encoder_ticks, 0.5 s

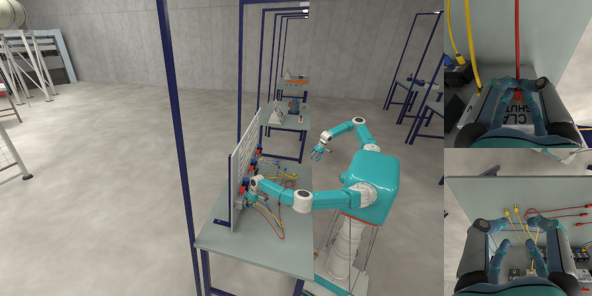R joints 92 87 -89 129 89 -66 1, 403 -302 257, 25 7 -97, 45 88 18, 44, tips 0 -29 124, 29 0 123, 0 28 123, -29 0 123. L joints 76 65 -76 66 89 -75 -11, 591 462 210, 19 7 -98, -87 48 -13, 11, tips 0 8 120, 8 0 121, 0 -17 123, -17 0 123. Torso joints 482. Base. Camera 86 1409 1230, 53 -70 -48, -81 -59 -2
3093,3035,1038,3519,3065,1299,2055,44,0,-29,124,29,0,123,0,28,123,-29,0,123,2911,2792,1188,2796,3065,1198,1921,11,0,8,120,8,0,121,0,-17,123,-17,0,123,482,0,0,2048

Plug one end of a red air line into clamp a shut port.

3092,3026,1037,3509,3066,1298,2053,44,0,-29,124,29,0,123,0,28,123,-29,0,123,2919,2722,1193,2653,3071,1193,1843,0,0,-16,101,-27,0,86,0,23,87,23,0,87,482,0,0,2048
